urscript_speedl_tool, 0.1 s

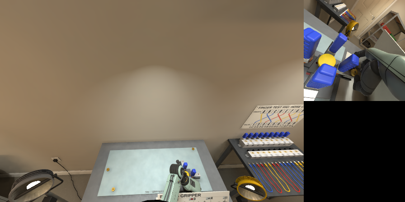R 267 961 236, -3 99 -13, 97 0 -25, 1, tips 10 40 129, 36 68 130, 8 54 84, -13 50 75. Base. Camera 1071, 0 60 80, 100 0 0

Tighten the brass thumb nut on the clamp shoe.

speedl(in_tool([0.000, 0.000, 0.000, 0.00, 0.00, 0.00]), a=5)
rq_move(255)
set_thumb([0.000, 0.000, 0.000])
set_index([0.000, 0.000, 0.000])
set_middle([0.000, 0.000, 0.000])
set_ring([0.000, 0.000, 0.000])
set_base([0.000, 0.000, 0.00])
